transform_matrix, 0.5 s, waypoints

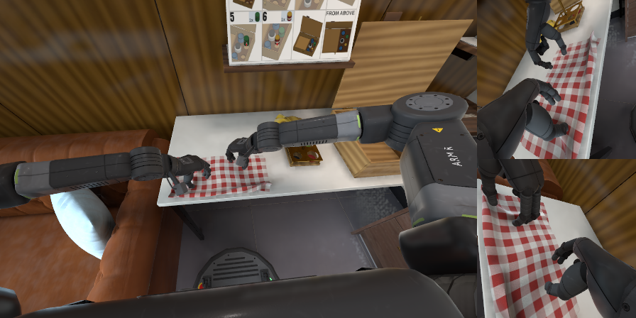R 460 -41 65, -1 0 -100, 72 69 -1, 45, tips 15 17 124, 24 76 126, 6 76 125, -10 41 66, -22 39 59. L 394 107 65, 0 0 -100, -68 74 0, 45, tips 15 -17 125, 24 -77 125, 6 -77 125, -10 -40 66, -22 -39 60. Base. Camera 85 -7 583, 60 -6 -80, -9 -100 0
right matrix: -0.693 0.721 -0.011 0.460 0.721 0.693 -0.003 -0.041 0.005 -0.010 -1.000 0.065; gripper: 0.045; thumb: 0.015 0.017 0.124; index: 0.024 0.076 0.126; middle: 0.006 0.076 0.125; ring: -0.010 0.041 0.066; little: -0.022 0.039 0.059
left matrix: -0.737 -0.676 -0.002 0.394 -0.676 0.737 0.002 0.107 0.000 0.003 -1.000 0.065; gripper: 0.045; thumb: 0.015 -0.017 0.125; index: 0.024 -0.077 0.125; middle: 0.006 -0.077 0.125; ring: -0.010 -0.040 0.066; little: -0.022 -0.039 0.060
base: 0.000 0.000 0.000

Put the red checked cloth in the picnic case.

right matrix: -0.969 0.248 -0.003 0.514 0.248 0.969 -0.001 0.029 0.003 -0.002 -1.000 0.055; thumb: 0.015 0.016 0.124; middle: 0.006 0.077 0.125; little: -0.021 0.039 0.059
left matrix: -0.989 -0.148 0.000 0.398 -0.148 0.989 0.001 0.041 0.000 0.001 -1.000 0.054; thumb: 0.015 -0.018 0.124; index: 0.024 -0.076 0.125; middle: 0.006 -0.076 0.125
